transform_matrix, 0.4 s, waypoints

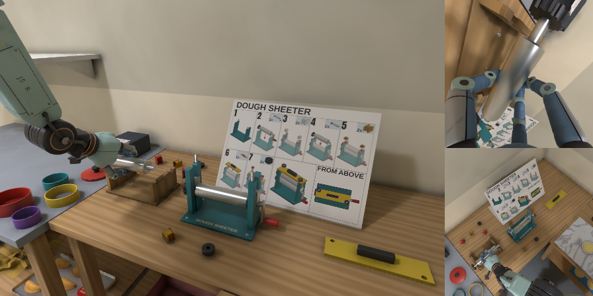R 566 23 128, 81 -11 -57, 57 -9 82, 21, tips 0 -41 147, 6 5 146, -4 4 147. Base. Camera -35 -432 448, 89 25 -39, 26 -96 -2
matrix: 0.143 0.567 0.811 0.566 0.990 -0.088 -0.113 0.023 0.007 0.819 -0.573 0.128; gripper: 0.021; thumb: 0.000 -0.041 0.147; index: 0.006 0.005 0.146; middle: -0.004 0.004 0.147
base: 0.000 0.000 0.000

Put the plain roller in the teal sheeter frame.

matrix: 0.144 0.583 0.800 0.565 0.990 -0.095 -0.108 0.015 0.013 0.807 -0.590 0.139; gripper: 0.026; thumb: 0.000 -0.016 0.139; index: -0.019 -0.011 0.125; middle: 0.021 -0.013 0.125
